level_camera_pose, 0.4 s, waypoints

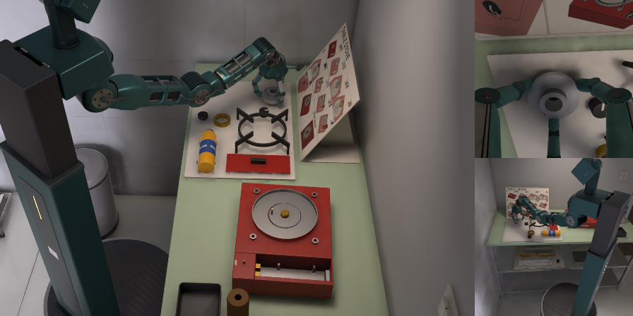R 133 1333 1687, 3 100 2, -56 3 -83, 74, tips 0 -45 152, 39 23 152, -39 22 152. Base. Camera 1370, 0 70 71, 100 -1 0
R533833672503600502444503417074t500500500i500500500m500500500 B500500500

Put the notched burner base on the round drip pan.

R521820661532592523469533411059t500515497i479488494m520488494
